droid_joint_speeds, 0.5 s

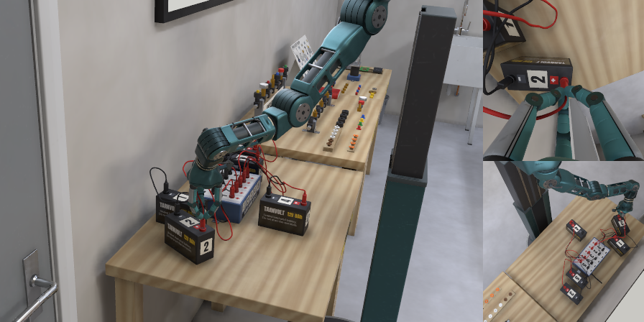R joints -56 39 46 -37 -100 -69, 401 355 149, 1 1 -100, -55 83 0, 0, tips 0 -5 153, 8 5 154, -7 4 153. Torso joints 841. Base. Camera -56 1632 888, 25 -89 -39, -95 -30 6

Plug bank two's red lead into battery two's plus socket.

[0.00, -0.02, 0.03, 0.00, 0.00, -0.01, 1.00, 0.000, 0.000, 0.000, 0.000, 0.000, 0.000, 0.000, 0.000, 0.000, 0.000, 0.000, 0.000, 0.000]
